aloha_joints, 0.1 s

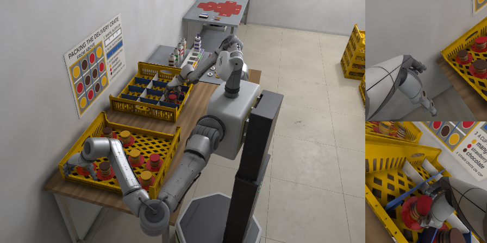R joints 70 85 -109 107 59 -9 30, 593 -434 823, 0 1 -100, 86 51 1, 52, tips 13 13 133, 26 82 135, 6 82 135, -11 47 60. L joints -5 79 15 128 62 -77 43, 506 522 1031, 0 0 -100, -99 -17 0, 104, tips 9 10 133, 25 -112 135, 6 -113 135, -11 -113 131. Torso joints 706. Base. Camera -248 1103 2032, 34 -70 -63, -89 -46 2
[-0.095, 1.386, 0.263, 2.226, 1.086, -1.339, 0.758, 1.00, 0.009, 0.010, 0.133, 0.025, -0.112, 0.135, 0.006, -0.113, 0.135, -0.011, -0.113, 0.131, 1.215, 1.482, -1.908, 1.871, 1.035, -0.149, 0.531, 0.51, 0.013, 0.013, 0.133, 0.026, 0.082, 0.135, 0.006, 0.082, 0.135, -0.011, 0.047, 0.060, 0.706, 0.000, 0.000, 0.000]

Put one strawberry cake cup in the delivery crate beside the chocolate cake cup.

[-0.096, 1.386, 0.263, 2.226, 1.085, -1.338, 0.758, 1.00, 0.009, 0.010, 0.133, 0.025, -0.112, 0.135, 0.006, -0.113, 0.135, -0.011, -0.113, 0.131, 1.215, 1.483, -1.908, 1.871, 1.035, -0.149, 0.531, 0.52, 0.012, 0.013, 0.134, 0.026, 0.084, 0.135, 0.006, 0.083, 0.135, -0.011, 0.046, 0.060, 0.706, 0.000, 0.000, 0.000]
